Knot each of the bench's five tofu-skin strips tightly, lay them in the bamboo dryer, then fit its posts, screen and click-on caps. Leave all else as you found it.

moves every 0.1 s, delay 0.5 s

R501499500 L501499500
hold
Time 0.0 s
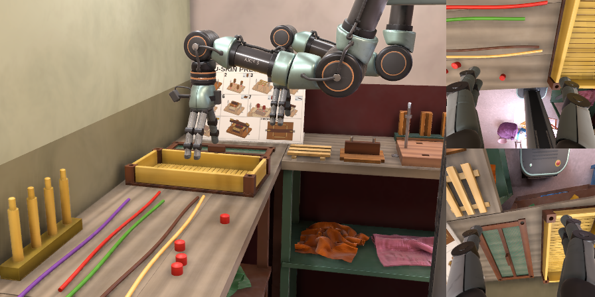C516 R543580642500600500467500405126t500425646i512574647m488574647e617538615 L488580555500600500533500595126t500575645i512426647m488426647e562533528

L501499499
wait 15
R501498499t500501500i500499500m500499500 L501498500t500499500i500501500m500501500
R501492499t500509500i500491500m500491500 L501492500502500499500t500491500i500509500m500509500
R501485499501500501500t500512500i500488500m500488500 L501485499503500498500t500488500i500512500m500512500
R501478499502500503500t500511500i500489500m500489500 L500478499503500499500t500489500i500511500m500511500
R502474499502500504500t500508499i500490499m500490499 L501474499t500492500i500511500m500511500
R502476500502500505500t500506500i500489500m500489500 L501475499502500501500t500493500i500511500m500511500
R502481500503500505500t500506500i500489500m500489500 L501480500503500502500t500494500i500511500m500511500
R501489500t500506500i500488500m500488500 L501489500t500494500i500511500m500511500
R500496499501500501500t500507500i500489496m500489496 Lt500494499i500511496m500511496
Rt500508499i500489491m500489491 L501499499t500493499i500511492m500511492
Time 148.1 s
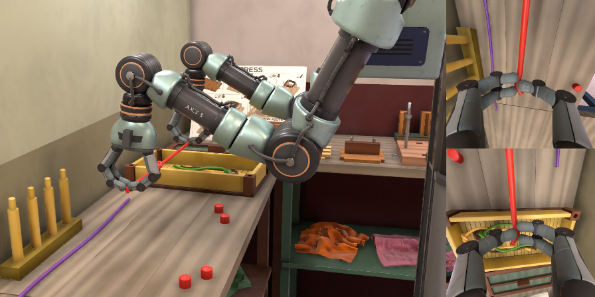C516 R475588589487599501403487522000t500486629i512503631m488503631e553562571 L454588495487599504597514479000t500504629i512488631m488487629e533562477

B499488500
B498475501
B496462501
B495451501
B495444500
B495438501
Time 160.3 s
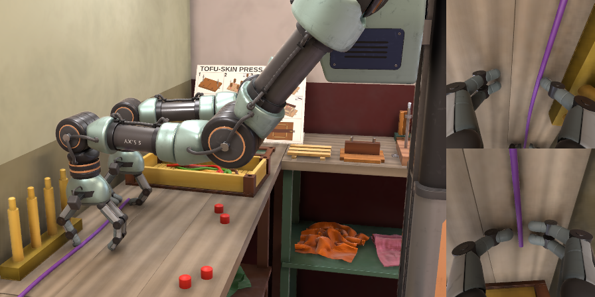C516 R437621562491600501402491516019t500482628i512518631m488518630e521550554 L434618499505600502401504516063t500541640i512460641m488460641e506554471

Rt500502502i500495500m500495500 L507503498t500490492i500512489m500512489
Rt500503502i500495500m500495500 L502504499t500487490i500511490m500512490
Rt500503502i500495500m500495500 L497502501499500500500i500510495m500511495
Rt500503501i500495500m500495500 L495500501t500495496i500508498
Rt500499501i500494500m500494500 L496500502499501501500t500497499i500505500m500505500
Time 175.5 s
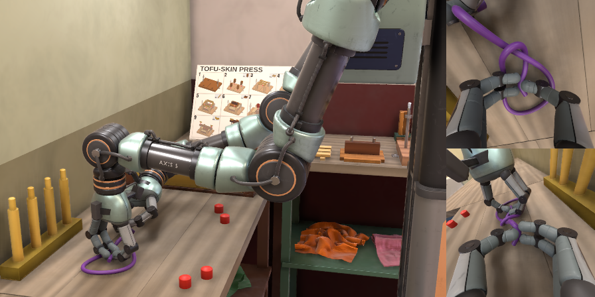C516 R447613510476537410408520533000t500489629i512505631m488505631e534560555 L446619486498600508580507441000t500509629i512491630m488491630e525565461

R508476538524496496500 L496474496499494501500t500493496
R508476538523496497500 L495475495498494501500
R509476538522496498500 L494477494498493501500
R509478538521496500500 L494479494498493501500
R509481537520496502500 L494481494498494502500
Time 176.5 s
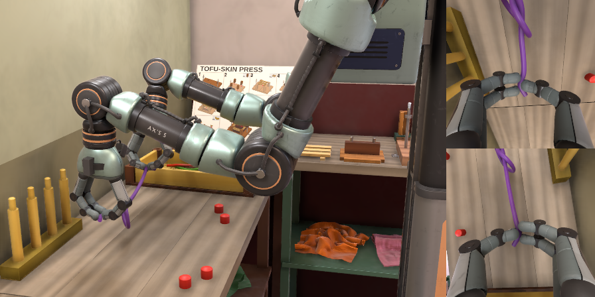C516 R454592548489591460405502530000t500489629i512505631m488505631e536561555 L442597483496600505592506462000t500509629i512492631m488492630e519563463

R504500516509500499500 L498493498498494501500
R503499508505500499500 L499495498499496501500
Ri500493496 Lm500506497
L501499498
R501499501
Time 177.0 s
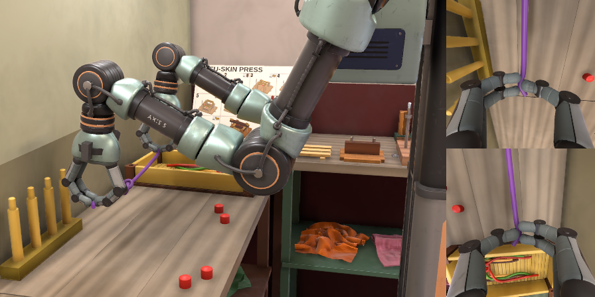C516 R459588568486599492404488523000t500489629i512505631m488505631e538562556 L440590480489599504596512473000t500509629i512492631m488492630e518563462

hold
hold
hold
R502500504 L500500495
R503500506500500501500 L499500492500501501500
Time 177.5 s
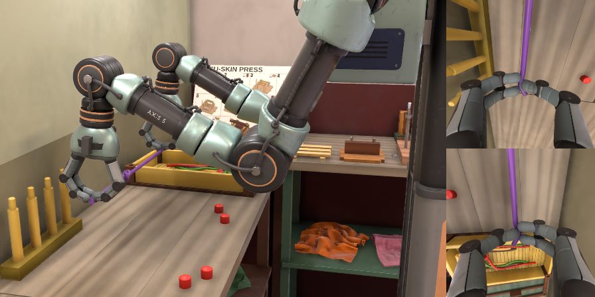C516 R460588573487599500403487522000t500489629i512504631m488505631e538562555 L439588480488599502597513479000t500509629i512492631m488492630e517562464

hold
R502499504 Li500507496m500506497
L500499495
hold
B500499500
B499494500
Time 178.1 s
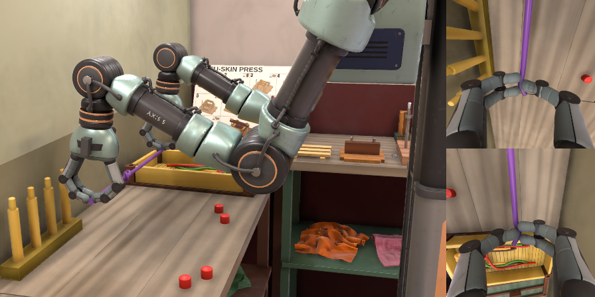C516 R460588573487599500403487522000t500489629i512504631m488505632e539562556 L439588480487599503597513479000t500509629i512492631m488493630e517562463

B498485500
B496474500
B495463500
B494453500
B493446500
B492440500
B491435500
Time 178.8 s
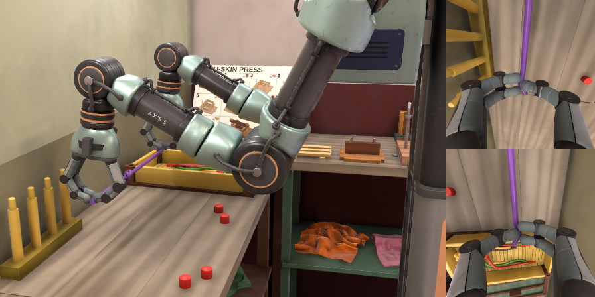C516 R461588575487599501403487522000t500489629i512504631m488505632e540562559 L439588481487599503597513479000t500509629i512492631m488493630e519562465

B491432500
B491432500
B491433500
B492438500
B492441500
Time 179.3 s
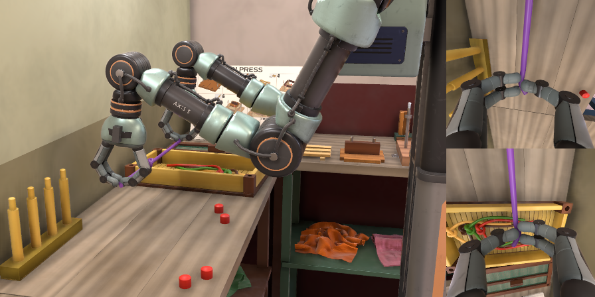C516 R470588600487599500403487522000t500489629i512504631m488505632e549562582 L449588506487599503597513479000t500509629i512492631m488493630e528562489

B493448500
B494455500
B495466500
B497475500
B498486500
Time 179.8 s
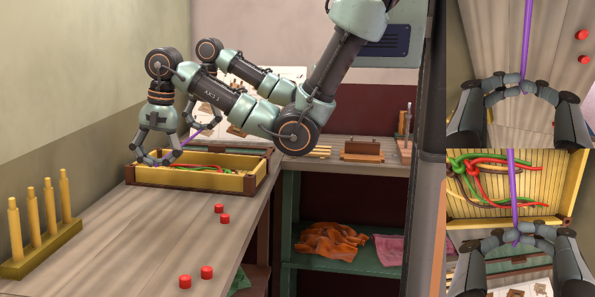C516 R483588634486599500403487522000t500489629i512504631m488505632e561562616 L462588540487599503597513479000t500509629i512492631m488493630e540562523

hold
hold
hold
hold
hold
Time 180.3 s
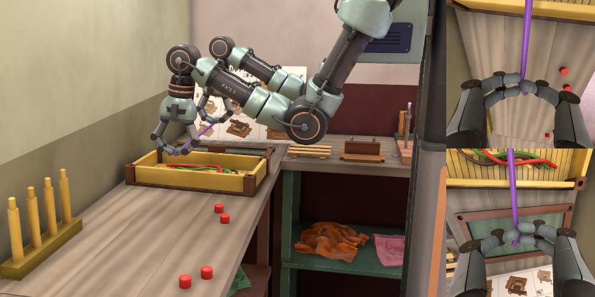C516 R491588655486599500403487522000t500489629i512504631m488505632e569562637 L470588561487599502597513478000t500509629i512492631m488493630e548562543

hold
hold
hold
hold
R508496494497496504500 L509501506505504500500
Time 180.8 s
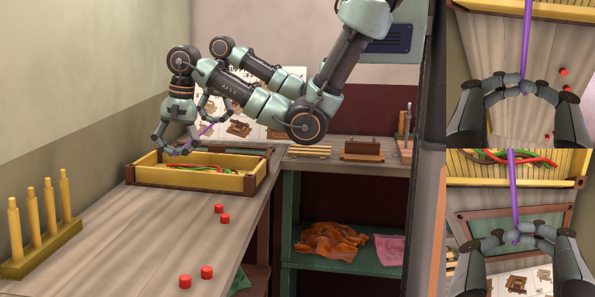C516 R490588654487599500403487522000t500489629i512504631m488505632e569562638 L469588561487599503597513479000t500509629i512492631m488493630e548562544

R516493487494493507500 L518502515511509499500
R518493478490491508500 L526503523515512497500
R511495471488491506500 L530504527517511496500
R493501470489491501500 L529506532517511493500
R476508474490491496500 L524508535517512490500
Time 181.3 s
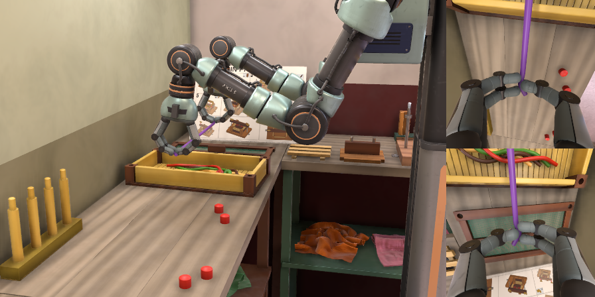C516 R491588655487599500403487522000t500489629i512504631m488505632e569562638 L470588561487599503597513479000t500509629i512492631m488493630e548562544

R465513480493490494500 L512511538515512488500
R463516484497490494500 L500513540513512488500
R466517487501491497500 L488513538507511490500
R467518489503492500500 L480514535502511493500
R468520490503492503500 L475515531497511499500
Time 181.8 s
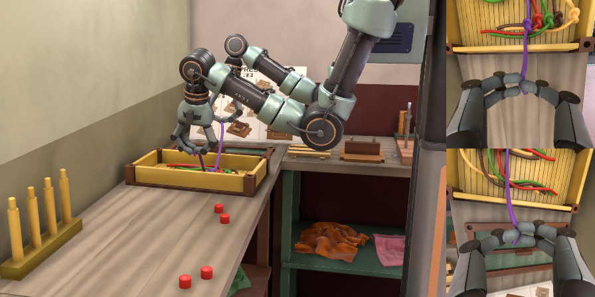C516 R495586643479596482403480511000t500489629i512504631m488505632e576565635 L482590574495596529592515465000t500509629i512492631m488493630e556565543

R469522492502492503500 L472518528494511505500
R469524494500492503500 L471519525494510510500
R470523495498492503500 L471519521495510513500
R475520496497491502500 L474517516496510514500
R482514497496492501500 L481513512498510513500
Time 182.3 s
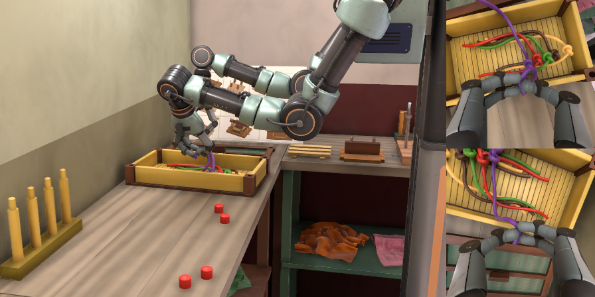C516 R477595635490597476401489495000t500489629i512504631m488505632e559556635 L480597594521588543585505448000t500509629i512492631m488493630e544559548

R491506498t500504497i500499498m500497497 L490507506t500497497i500502498m500502498
R499501499499499501500t500497499i500508499m500506498 L498501501500502503500t500505499i500495499m500494499
Rt500492500i500514500m500512499 Lt500510500i500490500m500490500
R502498500t500491501i500514501m500513500 Lt500511501i500489500m500489501
Lt500507501i500493501m500493501
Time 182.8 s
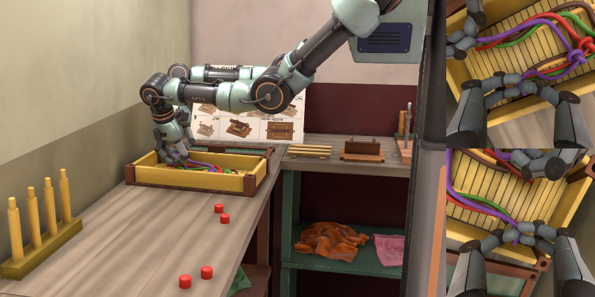C516 R460608631491596473403485479000t500489629i512504631m488505632e545544640 L464608606514594531572512432000t500509629i512492631m488493630e530546557

Ri500504500m500504500
hold
hold
hold
Rt500501500
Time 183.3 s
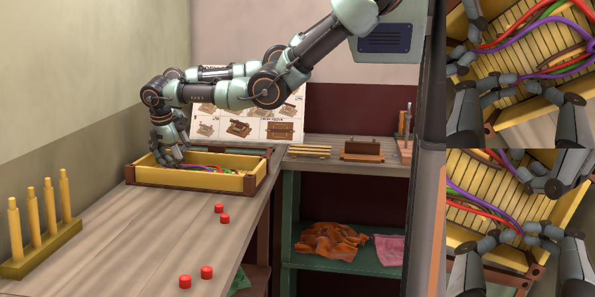C516 R457610630491595470404484476015t500483629i512515630m488515630e541539642 L462609608509595530567516428015t500517629i512485630m488485630e529545558

hold
hold
hold
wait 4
R502498499
hold
